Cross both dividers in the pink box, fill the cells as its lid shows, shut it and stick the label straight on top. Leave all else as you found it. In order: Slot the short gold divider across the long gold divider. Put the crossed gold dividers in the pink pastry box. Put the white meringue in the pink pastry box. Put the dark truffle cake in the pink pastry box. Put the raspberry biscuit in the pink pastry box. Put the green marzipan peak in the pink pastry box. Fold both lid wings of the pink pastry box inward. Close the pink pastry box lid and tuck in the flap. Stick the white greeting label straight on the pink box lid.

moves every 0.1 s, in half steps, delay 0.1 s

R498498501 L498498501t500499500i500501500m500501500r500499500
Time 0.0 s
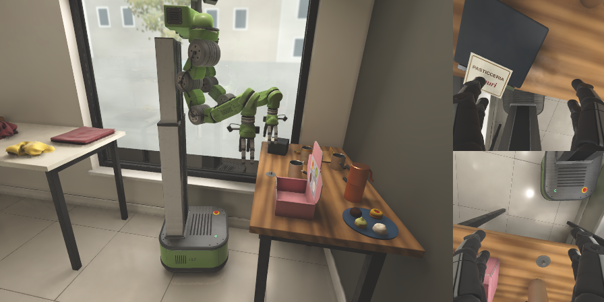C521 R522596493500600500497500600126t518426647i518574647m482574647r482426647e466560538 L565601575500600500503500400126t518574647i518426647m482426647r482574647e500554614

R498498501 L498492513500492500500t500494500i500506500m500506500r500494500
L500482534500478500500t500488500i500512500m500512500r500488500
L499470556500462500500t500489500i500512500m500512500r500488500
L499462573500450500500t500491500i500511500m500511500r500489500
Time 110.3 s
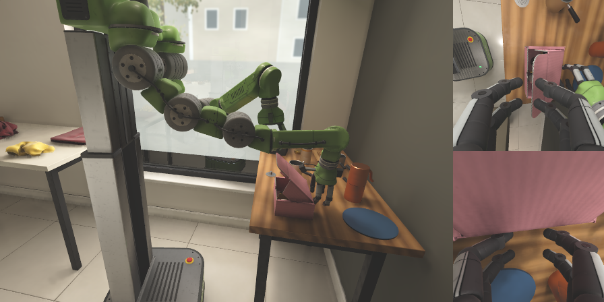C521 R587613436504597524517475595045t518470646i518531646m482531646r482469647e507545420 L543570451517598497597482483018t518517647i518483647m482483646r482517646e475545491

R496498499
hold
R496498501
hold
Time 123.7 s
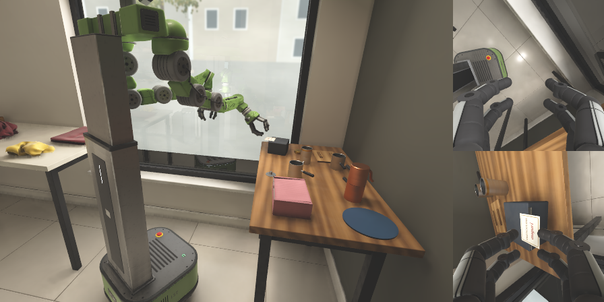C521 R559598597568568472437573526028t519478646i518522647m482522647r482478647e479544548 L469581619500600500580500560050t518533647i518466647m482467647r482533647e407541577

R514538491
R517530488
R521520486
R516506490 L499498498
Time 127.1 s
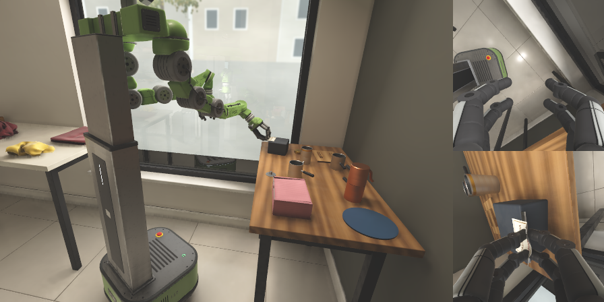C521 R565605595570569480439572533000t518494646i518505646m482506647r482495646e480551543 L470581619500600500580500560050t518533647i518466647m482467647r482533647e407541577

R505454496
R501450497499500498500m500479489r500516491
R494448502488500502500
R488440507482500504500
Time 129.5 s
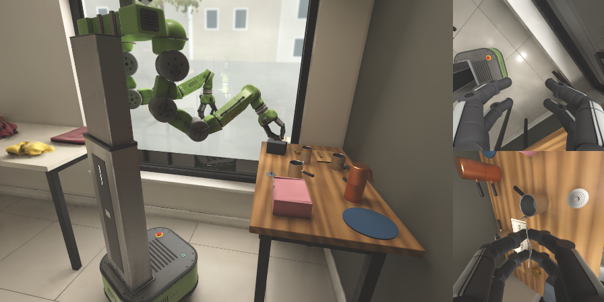C521 R566581514561578488426562524000t519494646i518505646m482506647r482495646e465567496 L469581619500600500580500560050t518533647i518466647m482467647r482533647e408541577

R498500371498494505500
R495504370497494503500
R493506369497496503500
R489512370497496503500
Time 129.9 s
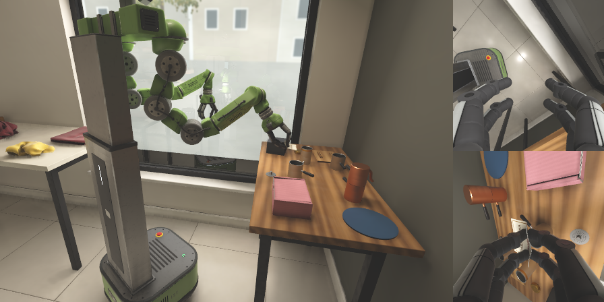C521 R566581491559580490423560520000t519494646i518505646m482506647r482495646e462568489 L469581619500600500580500560050t518533647i518466647m482467647r482533647e408541577

R488512373496496501500
R484518374496496501500
R482522375496498501500
R478526380496498501500
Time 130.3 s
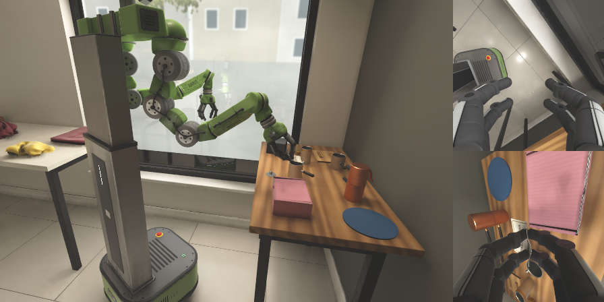C521 R563585461558581490421559516000t519494646i518505646m482506647r482495646e460569483 L469581619500600500580500560050t518533647i518466647m482467647r482533647e408541577

R477528389
R477526408498498501500
R482520432
R489510464
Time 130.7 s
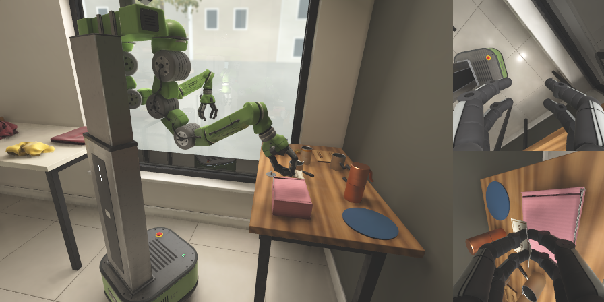C521 R559590440558581491420558514000t519494646i518505646m482506647r482495646e460570479 L469581619500600500580500560050t518533647i518466647m482467647r482533647e408541577

hold
hold
hold
hold
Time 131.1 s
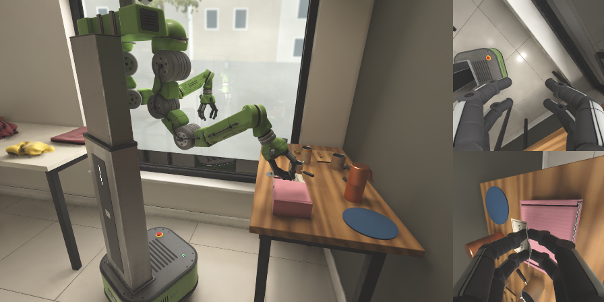C521 R558591437558581490420558514000t519494646i518505646m482506647r482495646e460570478 L469581619500600500580500560050t518533647i518466647m482467647r482533647e408541577

hold
R496498501
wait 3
R496516512
R496536525499498498500i500480489r500515493
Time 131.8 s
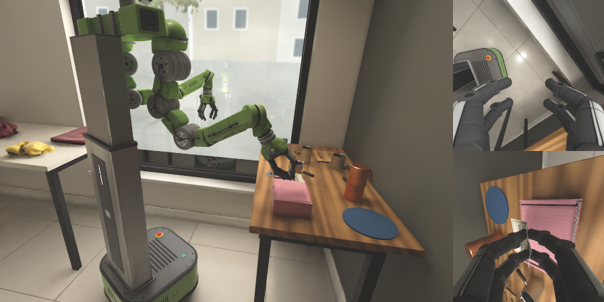C521 R558591437558581490420558514000t519494646i518505646m482506647r482495646e460570478 L469581619500600500580500560050t518533647i518466647m482467647r482533647e408541577

R496548531
R498544530500500500500
R501540521502500512500
R504534511504500524500
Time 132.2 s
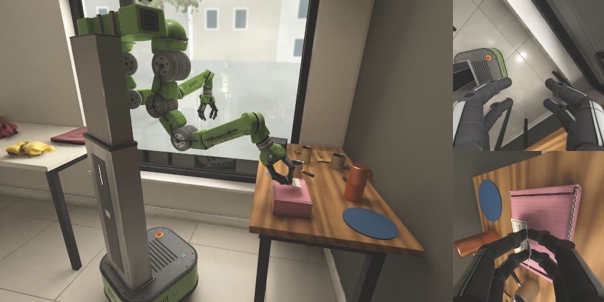C521 R558600443558581490420559513000t519494646i518505646m482506647r482495646e456573481 L469581619500600500580500560050t518533647i518466647m482467647r482533647e408541577

R507520502505500532500
R508512499505500537500
R508504497505500538500
R506500498505500538500
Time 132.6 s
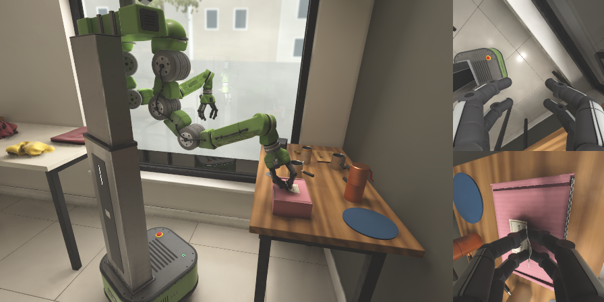C521 R559606444540591493410541515000t519494646i518505646m482506647r482495646e466570477 L470581619500600500580500560050t518533647i518466647m482467647r482533647e408541577

R504498499505500538500
R504500501507500538500m500478487
R504502501507500536500
R504504499506500534500
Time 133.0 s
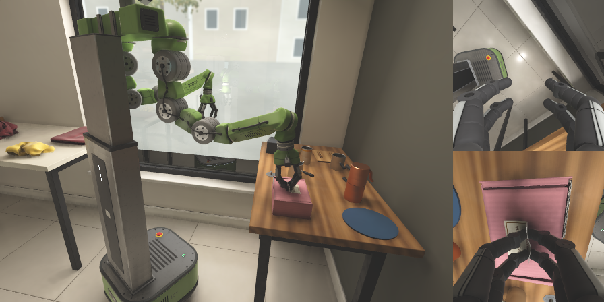C521 R560606444514599497402514516000t519494646i518505647m482506647r482495646e481561473 L469581619500600500580500560050t518533647i518466647m482467647r482533647e408541577

R502508499503500525500
R500510500501500515500
hold
hold
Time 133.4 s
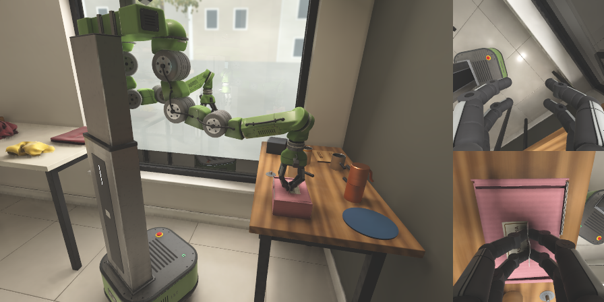C521 R561607444496600500401497516000t519494645i518505647m482506647r482495645e491553470 L469581619500600500580500560050t518533647i518466647m482467647r482533647e408541577

R496506501501500502500t500510495i500478487r500514494
hold
hold
Rt500501500i500500499m500500498r500501500
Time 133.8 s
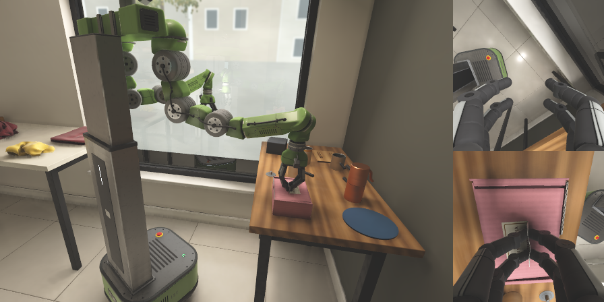C521 R561607444495600500401495516000t519494645i518505647m482506647r482495645e491553470 L469581619500600500580500560050t518533647i518466647m482467647r482533647e408541577

Rt500500501i500503500m500503500
Rt500501500i500504500m500504500
Rt500499500i500504500m500504500r500499500
Rt500499500i500504500
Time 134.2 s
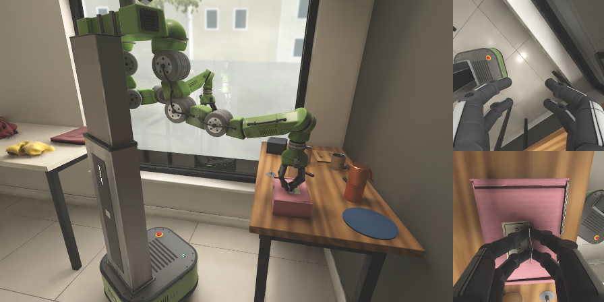C521 R561607444495600500401495516000t519495645i518509647m482509647r482496645e492553470 L469581619500600500580500560050t518533647i518466647m482467647r482533647e408541577

Rm500504499
Ri500504500
Ri500504500m500504500r500499501
Ri500506501m500507501
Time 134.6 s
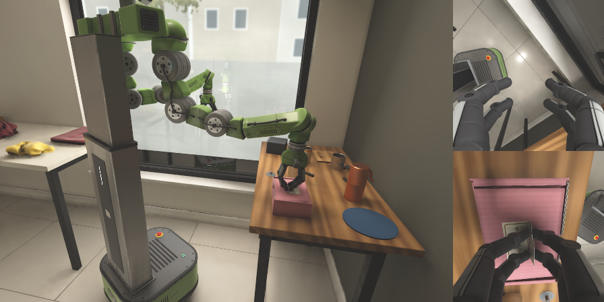C521 R561607444495600500401495516000t519495645i518511647m482512646r482496645e492553470 L469581619500600500580500560050t518533647i518466647m482467647r482533647e408541577

Ri500508502m500508502
Ri500508502m500508502
Ri500508502m500508502
Ri500508502m500508502
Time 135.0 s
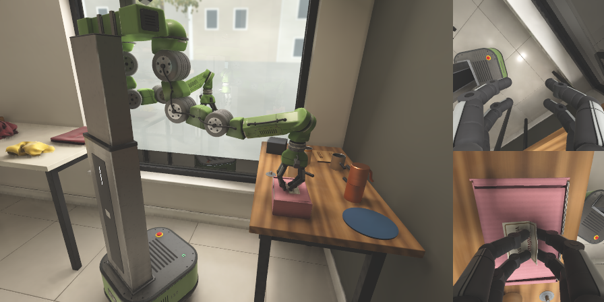C521 R561607444495600500401495516006t519495645i518517647m482516647r482496645e492553470 L469581619500600500580500560050t518533647i518466647m482467647r482533647e408541577

R496506499i500508502m500508502
hold
R494508500
hold
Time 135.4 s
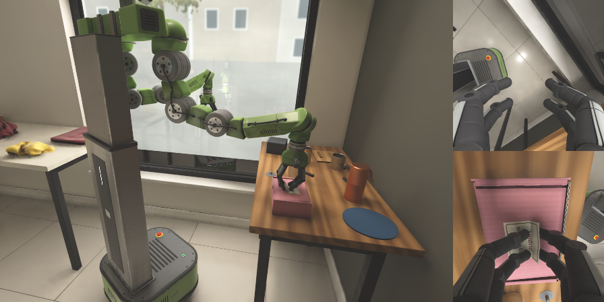C521 R561607444495600500401495516010t519494645i518520648m482519648r482496645e492553470 L469581619500600500580500560050t518533647i518466647m482467647r482533647e408541577

hold
hold
hold
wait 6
R496508499501500508500
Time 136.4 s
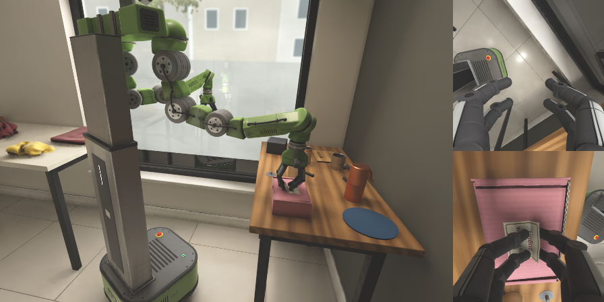C521 R561607444495600500401495516010t519494645i518521648m482519648r482496645e492553470 L469581619500600500580500560050t518533647i518466647m482467647r482533647e408541577

R497508499502500518500
R499508498504500524500i500506500m500505500
R499508498504500522500i500504500m500504500
R497506499503498514500i500505500m500504500
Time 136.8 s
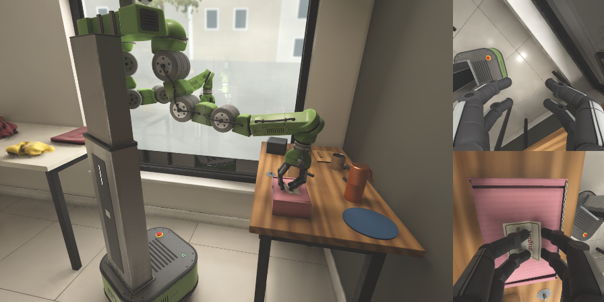C521 R561607444482598503403482516015t519495644i518526649m482524649r482496645e498548468 L469581619500600500580500560050t518533647i518466647m482467647r482533647e408541577

R494506500i500505500m500505500
R494506500501500502500i500505500m500505500
Ri500505500m500505500
hold
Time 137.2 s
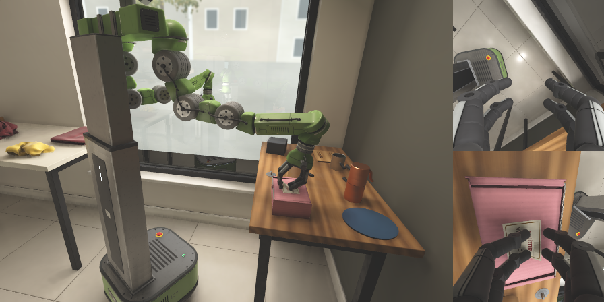C521 R561607444478597503404478515020t519495644i518532649m482530649r482496645e501545467 L469581619500600500580500560050t518533647i518466647m482467647r482533647e408541577

hold
hold
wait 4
R494496500t500499501i500502500m500502500
R493486498501500496500t500499500i500499500m500499500r500500501
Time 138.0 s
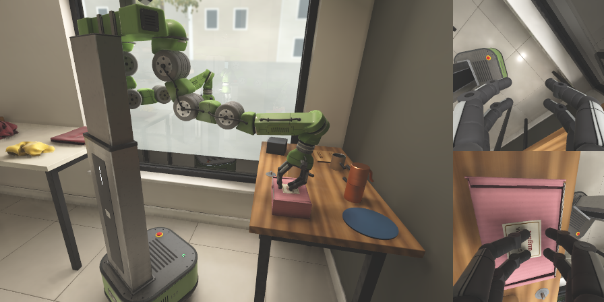C521 R561607444478597503404477515023t519495644i518534649m482532649r482496645e502544467 L469581619500600500580500560050t518533647i518466647m482467647r482533647e408541577

R492484495499498485500i500501500m500501500r500499500
R488488491497496474500t500489501i500500499m500500499r500490500
R486494490495494470500t500488501i500498498m500498498r500486500
R486498490496496472500t500489502i500495498m500496499
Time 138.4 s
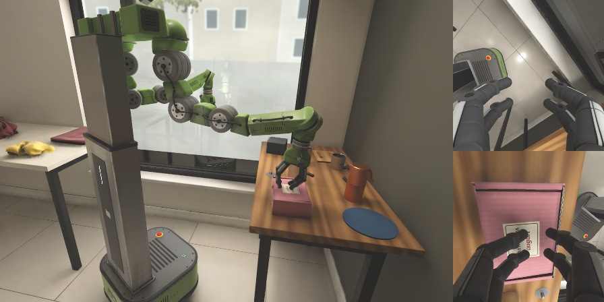C521 R560605443490599501402490514029t519489645i518535649m482532648r482491646e495548468 L470581619500600500580500560050t518533647i518466647m482467647r482533647e408541577

R491500493498498482500i500494499m500495499
Ri500494500m500494500r500497501
Rt500499500i500494499m500494499
Ri500494500m500494500
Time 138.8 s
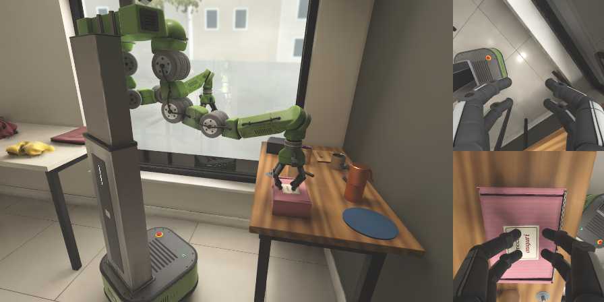C521 R559605442501600500401501512030t519482647i518528647m482527647r482482646e487554470 L469581619500600500580500560050t518533647i518466647m482467647r482533647e408541577

R500498500i500495500m500495500
R504496499i500495500m500495500
R508498497i500495500
R510500498
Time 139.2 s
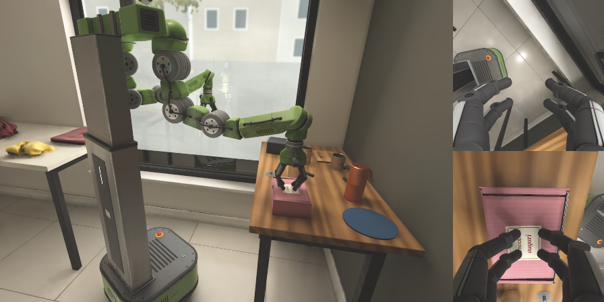C521 R560605442500600500401500512025t519481647i518522647m482521647r482481647e488554469 L469581619500600500580500560050t518533647i518466647m482467647r482533647e408541577

R510502498
R504510501
R500516500
R496512499
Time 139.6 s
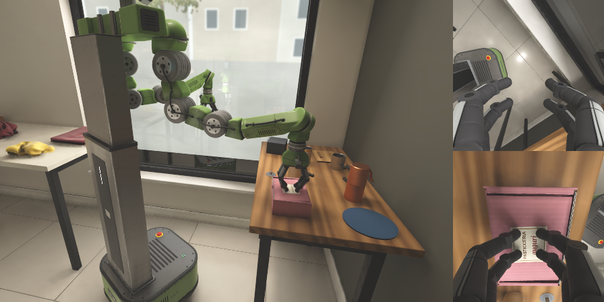C521 R562606441500600500401500512022t519481646i518519647m482519647r482482646e490553469 L470581619500600500580500560050t518533647i518466647m482467647r482533647e408541577

R494508500
R496500499r500498501
R497490503t500499500
R498488518
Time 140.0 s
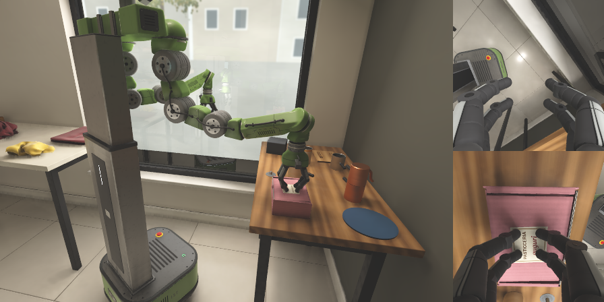C521 R562606441501600500401501512022t519481646i518519647m482519647r482481647e490554469 L469581619500600500580500560050t518533647i518466647m482467647r482533647e408541577

R500494530
R499506526r500500499
R498514511
R496514501t500501500
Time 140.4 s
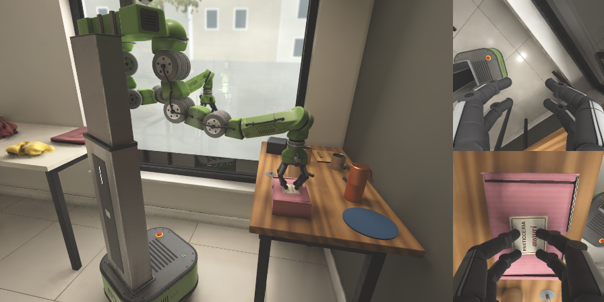C521 R563606446500600500401500513023t519480646i518519647m482519647r482481646e490554471 L469581619500600500580500560050t518533647i518466647m482467647r482533647e408541577

R497508499r500500501
R497498499
R497490499
R508488497
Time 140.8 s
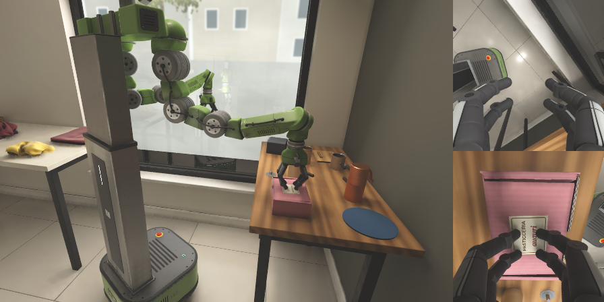C521 R563606446500600500401500513022t519481646i518519647m482519647r482481647e490554471 L469581619500600500580500560050t518533647i518466647m482467647r482533647e408541577

R515492499
R511504500
R502516499
R499512498
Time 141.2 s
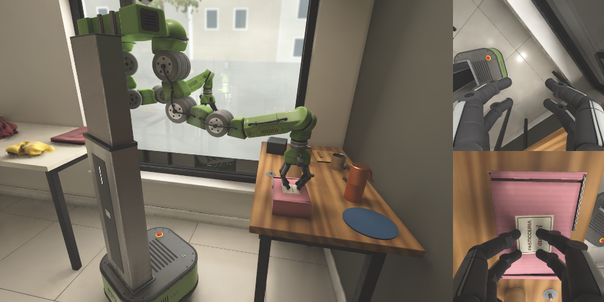C521 R565606446500600500401500512022t519481646i518519647m482519647r482482647e492553470 L469581619500600500580500560050t518533647i518466647m482467647r482533647e408541577

hold
R496500499r500498501
R495490498
R494488483r500498501
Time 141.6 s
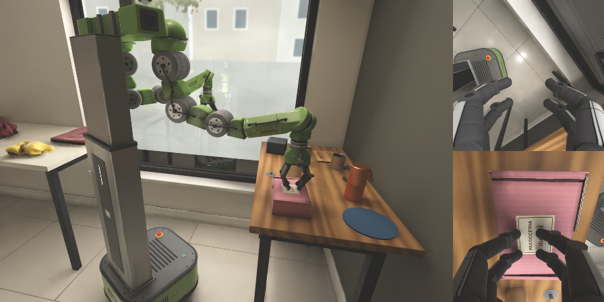C521 R565606446501600500401501513022t519481646i518519647m482519647r482482646e492553470 L469581619500600500580500560050t518533647i518466647m482467647r482533647e408541577

R493492469r500499500
R492506473
R496516489
R497514499
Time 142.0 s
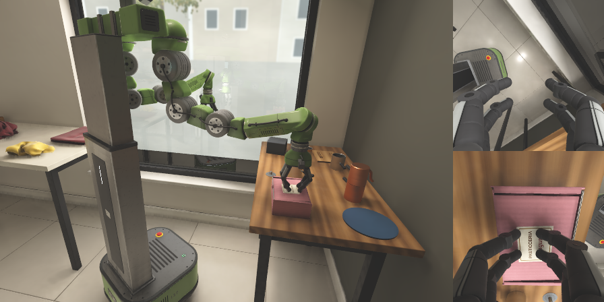C521 R565606441500600500401500513022t519481646i518519647m482519647r482481646e492553468 L469581619500600500580500560050t518533647i518466647m482467647r482533647e408541577

R496508501
R496500501t500499500
R494490500
R477488502
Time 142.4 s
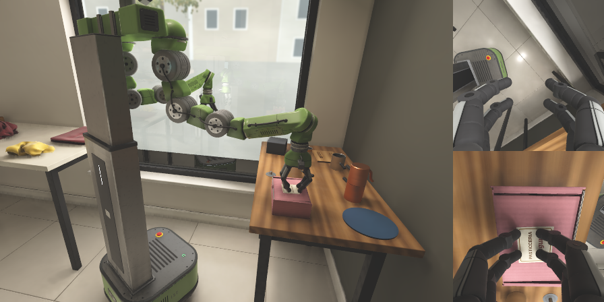C521 R564606441501600500401501513022t519481646i518519647m482519647r482481646e492553468 L469581619500600500580500560050t518533647i518466647m482467647r482533647e408541577

R461492504
R465506504r500501500
R484514502
R496514501
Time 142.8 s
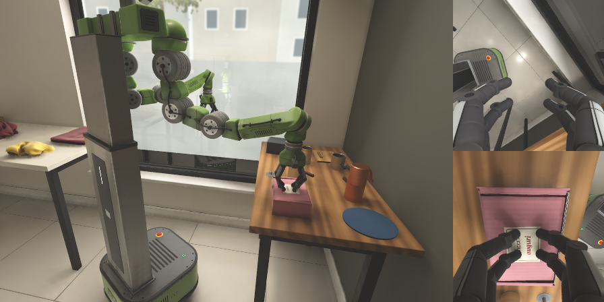C521 R559606442501600500401501512023t519480646i518519647m482519647r482480647e488555469 L469581619500600500580500560050t518533647i518466647m482467647r482533647e408541577

R500508500
R498498501
R499490503
R500488517
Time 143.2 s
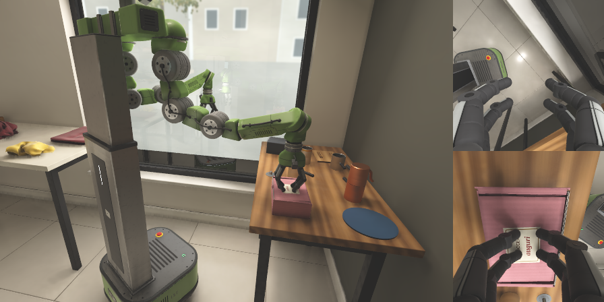C521 R559606442500600500401500513023t519481646i518519647m482519647r482481646e488555469 L470581619500600500580500560050t518533647i518466647m482467647r482533647e408541577

R500492530
R499506526
R498514511
R498512501
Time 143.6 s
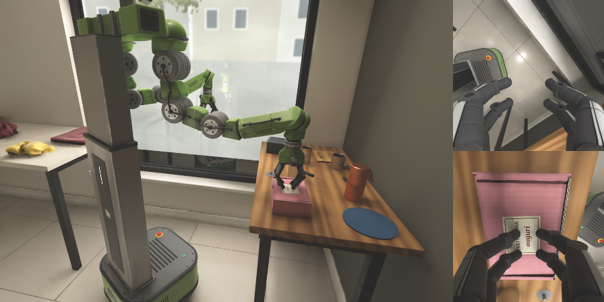C521 R560607446500600500401500512023t519481646i518519647m482519647r482481646e487555471 L469581619500600500580500560050t518533647i518466647m482467647r482533647e408541577

hold
R497498499r500499501
R497484499t500500501
R500458494r500499501
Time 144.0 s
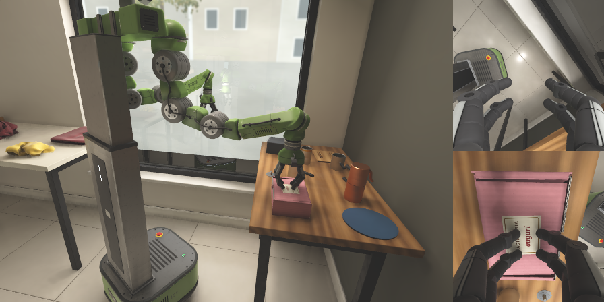C521 R560606446500600500401500512023t519481646i518519647m482519647r482481647e488556471 L469581619500600500580500560050t518533647i518466647m482467647r482533647e408541577

R503430484
R510416464
R519414446
R520426444
